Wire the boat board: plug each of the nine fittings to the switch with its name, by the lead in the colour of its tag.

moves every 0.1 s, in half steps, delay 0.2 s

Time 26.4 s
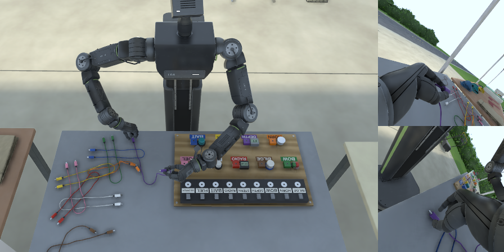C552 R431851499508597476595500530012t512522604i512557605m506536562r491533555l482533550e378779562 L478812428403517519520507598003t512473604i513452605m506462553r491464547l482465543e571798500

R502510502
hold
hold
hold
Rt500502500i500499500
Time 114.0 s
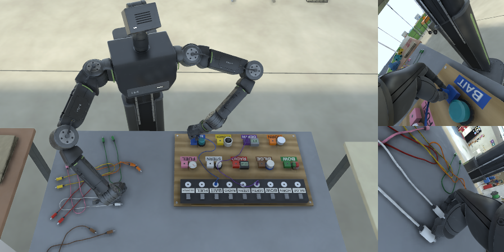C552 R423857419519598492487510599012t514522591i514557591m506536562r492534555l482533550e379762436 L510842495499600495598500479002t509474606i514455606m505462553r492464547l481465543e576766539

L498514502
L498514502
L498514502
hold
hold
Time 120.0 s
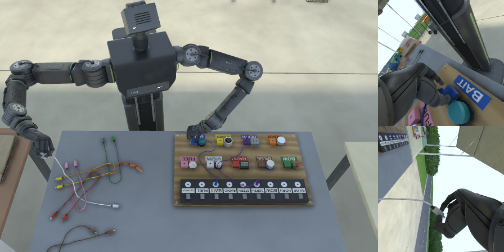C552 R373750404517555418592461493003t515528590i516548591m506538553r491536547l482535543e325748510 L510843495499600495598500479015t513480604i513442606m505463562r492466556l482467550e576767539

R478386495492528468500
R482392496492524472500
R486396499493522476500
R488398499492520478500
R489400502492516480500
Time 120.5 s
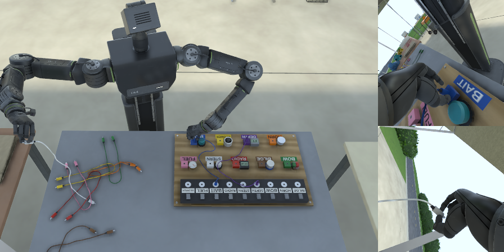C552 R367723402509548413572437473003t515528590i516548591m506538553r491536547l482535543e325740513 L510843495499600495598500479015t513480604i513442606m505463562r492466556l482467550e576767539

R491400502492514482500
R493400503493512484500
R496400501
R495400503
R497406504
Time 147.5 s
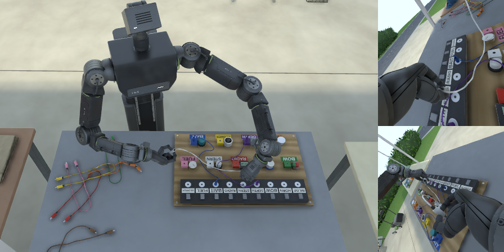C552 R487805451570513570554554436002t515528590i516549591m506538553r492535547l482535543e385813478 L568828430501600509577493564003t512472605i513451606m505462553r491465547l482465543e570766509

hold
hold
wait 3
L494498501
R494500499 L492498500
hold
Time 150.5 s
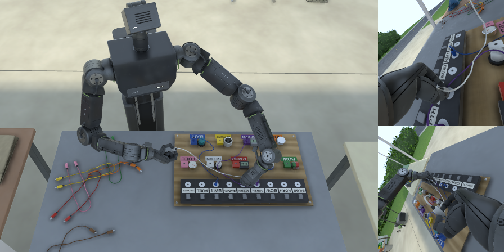C552 R488804452570511571554557438002t515528590i515548591m506538553r492536547l482535543e387813477 L568839430493599510577499564003t512472605i513452605m505462553r491465547l482465543e564773502

L498508502
L498512502
L498516502
L498518502
hold
hold
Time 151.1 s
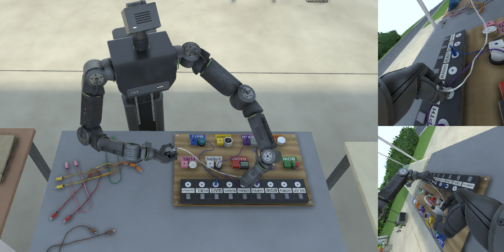C552 R488804452570511571554557438002t515528590i515548591m506538553r492536547l482535543e387813477 L568840430493599510577499564003t512473605i513452605m505462553r491465547l482465543e563773502

hold
L497514504
hold
hold
L497516505t502481493i503516493r500499500
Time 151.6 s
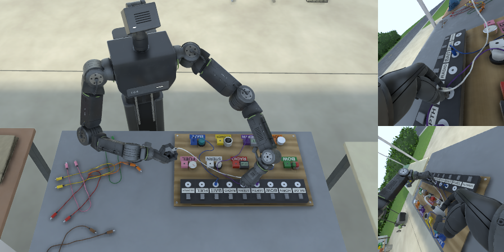C552 R488804452570511571554557438002t515528590i515548591m506538553r492536547l482535543e387813477 L568840429493599510577499564003t512473605i514453605m505462553r491465547l482465543e563773501

L496518507t502479493i503517493
Lt502479492
L499518506i503517493
hold
hold
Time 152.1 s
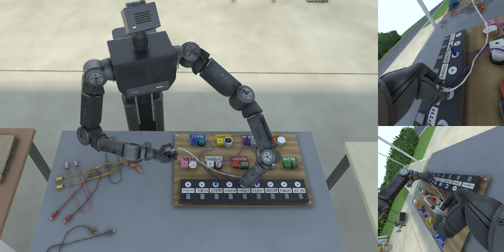C552 R488804452570511571554557438002t515528590i515548591m506538553r492536547l482535543e387813477 L568840429493599509577499564003t513473605i515454604m505462553r492464547l482465543e563773501

Rt500505498
hold
L499518506
Lt503477492i504519492
L499520506t503476491i504519491
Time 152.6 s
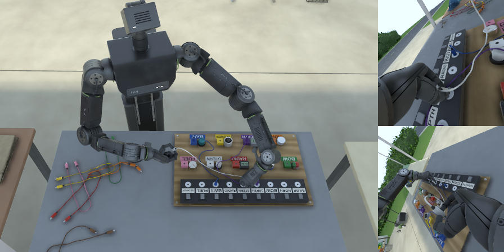C552 R488804452570511571554557438003t515528590i515548591m506538553r492536547l482535543e387813477 L568840429493599509577499564003t512473604i514454604m505462553r492464547l482465543e563773501

L499524506i504520491
hold
hold
hold
L499516506t503477491i504518491
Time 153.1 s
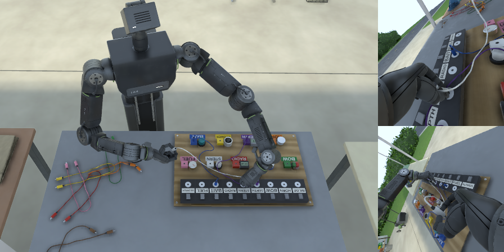C552 R488804452570511571554557438003t514528590i515548591m506538553r492536547l482535543e387813477 L568840429493599509577500564003t512473605i514455604m506462553r492464547l482465543e562773501

L499508506t502479493i503516493
L499502506t502481494i503514494
L501496506t502482494i503513495
L501496506t502483495i501512495
L499496506t502485495
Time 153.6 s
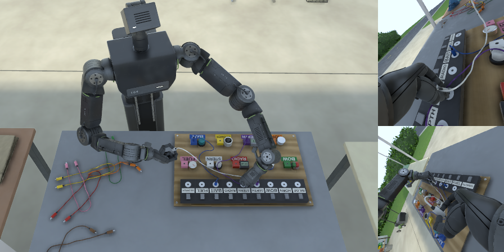C552 R488804452570511571554557438003t514528590i515548591m506538553r492536547l482535543e387813477 L568840429493599510577499564003t513474605i515454605m505462553r492464547l482465543e563773502

Li497512495
hold
hold
L498496502t503486496i501512495
L498494502498500500500
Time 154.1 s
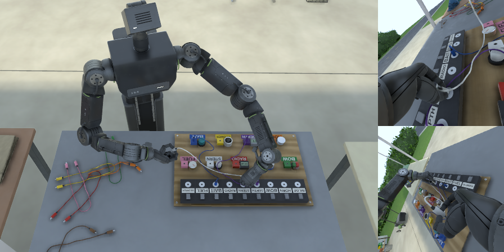C552 R488804452570511571554557438003t514528590i515548591m506538553r492536547l482535543e387813477 L568840430493599510577499564002t510472604i514453605m505462553r492464547l482465543e564773503

L498492502493500494500
L495490503486500491500
L495492505479500485500e527494547
L493494505473500482500e530492553
L493498505473500482500
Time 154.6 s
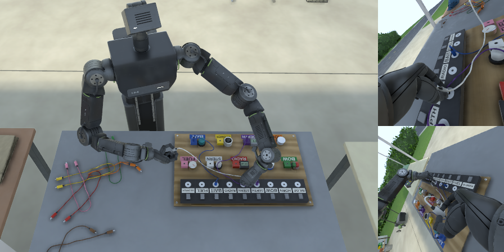C552 R488804452570511571554557438003t514528590i515548591m506538553r492536547l482535543e387813477 L568839430495600507577499564002t510472605i513453605m505462553r492464547l482465543e565773505

L493500505475500484500
L495502503482500490500
hold
hold
hold
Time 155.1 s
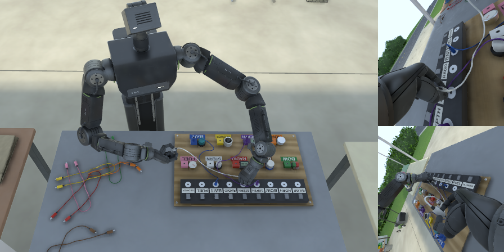C552 R488804452570511571554557438003t514528590i515548591m506538553r492536547l482535543e387813477 L568839430506599491577501564002t510472605i513453605m505462553r492464547l482465543e570771515

hold
L498498502505500505500
L498498502512500511500
L498500500518500514500
L498500500518500514500
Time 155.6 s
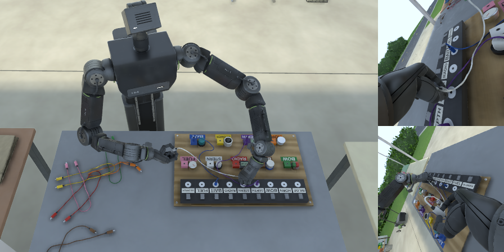C552 R488804452570511571554557438003t514528590i515548591m506538553r492536547l482535543e387813477 L568839430506599490577502564002t510472605i513453605m505462553r492464547l482465543e570772516

L498504500512500511500
L498504502
L496504501
L494504501502500500500
L498506502
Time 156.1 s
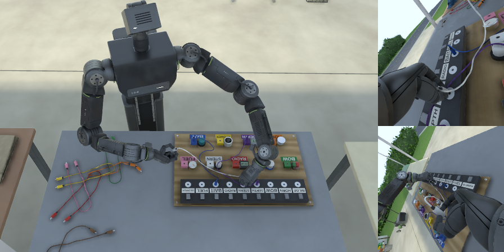C552 R488804452570511571554557438003t514528590i515548591m506538553r492536547l482535543e387813477 L568840430498600499577502564002t510472605i513453605m505462553r492464547l482465543e568773510

L503506505
L501506504
L498508502
hold
hold
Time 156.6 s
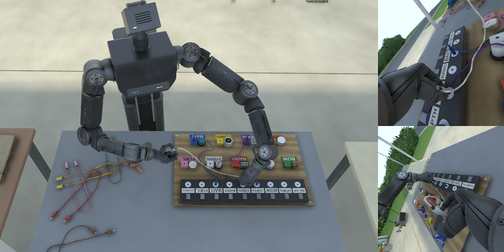C552 R488804452570511571554557438003t514528590i515548591m506538553r492536547l482535543e387813477 L568840430498600499577502564002t510472605i513453605m505462553r492464547l482465543e567773509

hold
L498500502
L498492502
L500490502504500501500
L500490502508500502500
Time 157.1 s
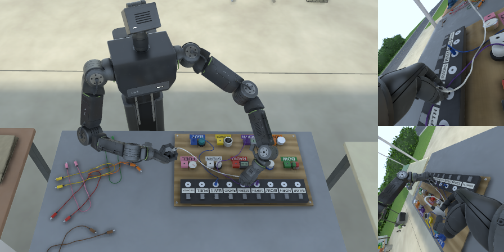C552 R488804452570511571554557438003t514528590i515548591m506538553r492536547l482535543e387813477 L568840430498600499577502564002t510472605i514453605m505462553r492464547l482465543e567773509

L498492502509500504500
L495496503509500504500
L496504501
L498508502504500501500
L498508502
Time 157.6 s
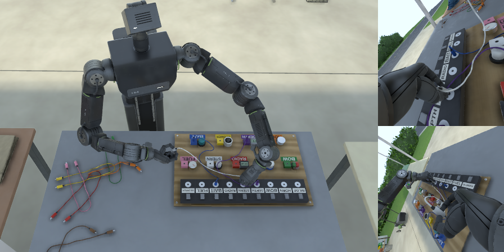C552 R488804452570511571554557438003t514528590i515548591m506538553r492536547l482535543e387813477 L568839430496600504577501564002t510472605i513453605m505462553r492464547l482465543e567773508

hold
hold
hold
L500498502
L501494504
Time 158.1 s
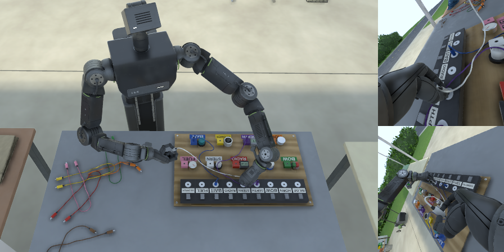C552 R488804452570511571554557438003t514528590i515548591m506538553r492536547l482535543e387813477 L568840430495600506577500564002t510472605i513453605m505462553r492464547l482465543e566773506

hold
L501498504
L499502504
L497506504
hold
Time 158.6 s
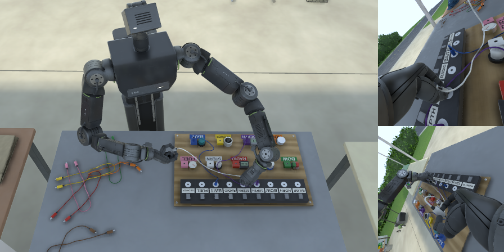C552 R488804452570511571554557438003t514528590i515548591m506538553r492536547l482535543e387813477 L568840430495600506577500564002t510472605i513453605m505462553r492464547l482465543e566773507

hold
hold
hold
L498506502
L498508502
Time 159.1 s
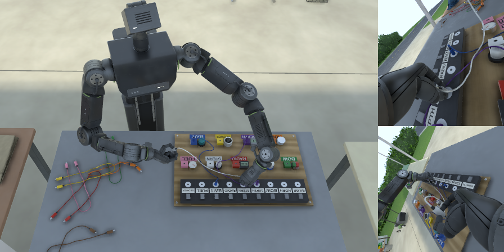C552 R488804452570511571554557438003t514528590i515548591m506538553r492536547l482535543e387813477 L568840431495600505577500564002t510472605i513453605m505462553r492464547l482465543e566773507

L498508502
hold
hold
hold
L498508502t504484495i503514495
L498512500i503515494
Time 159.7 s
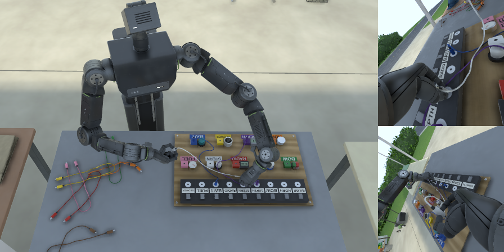C552 R488804452570511571554557438003t514528590i515548591m506538553r492536547l482535543e387813477 L568841430495600505577500564002t510472605i513453605m505462553r492464547l482465543e565774506

L496516499
L496518501
hold
hold
L497510504
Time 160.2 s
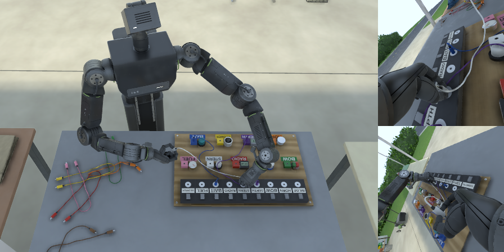C552 R488804452570511571554557438003t514528590i515548591m506538553r492536547l482535543e387813477 L568842430495600505577500564002t510472605i517453605m505462553r492464547l482465543e564774505

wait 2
L497514504t504483494i500515494
L497516504
Li499516493
Lt504483494
Li496514493
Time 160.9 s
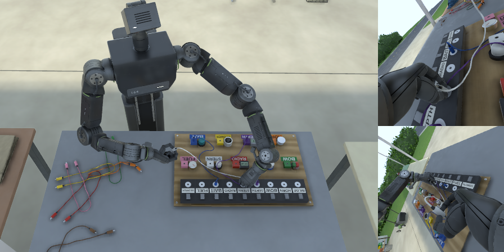C552 R488804452570511571554557438003t514528590i515548591m506538553r492536547l482535543e387813477 L568843430496600505577500564000t510471604i519454605m505462553r492464547l482465543e564774505

Li495506497
Li495504498
hold
Li499508496
hold
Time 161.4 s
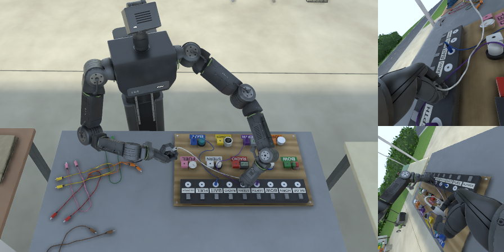C552 R488804452570511571554557438003t514528590i515548591m506538553r492536547l482535543e387813477 L568844431496600506577500564000t508468603i517461603m505462553r492464547l482465543e564775505

L500506490
hold
hold
L503502495t507491498i500502499m500500502r500500501l500500501
L505498497t506501500i499491501m500501503r500502503l501502503
Lt506508502i498483503m500501508r500502507l501502506
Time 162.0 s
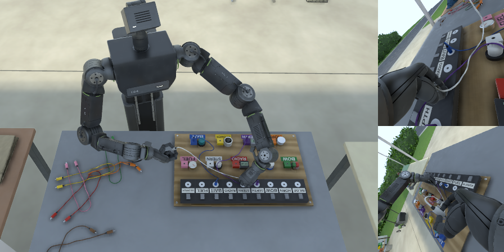C552 R488804452570511571554557438003t514528590i515548591m506538553r492536547l482535543e387813477 L568844432495600506577500564000t507469603i516462603m505462553r492464547l482465543e564775505

L503496496t505510501i497481502m500501506
L503486496i496480503m500500507
L501478494t500504500i495480502r500500502
L498472498m500500508l500500501
L497470504i500500501m500500504r500500501e512480509
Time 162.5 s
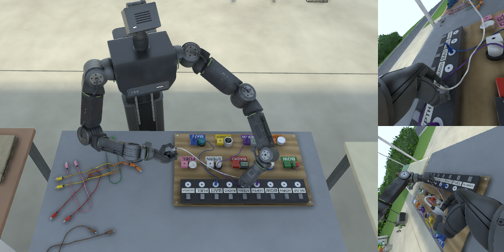C552 R488804452570511571554557438003t514528590i515548591m506538553r492536547l482535543e387813477 L568843431495600506577500564012t513478604i513443605m505463559r492466554l482467549e565775506

L497476505i501505500m500500501
Li501506500
hold
Li500502500
L498498502
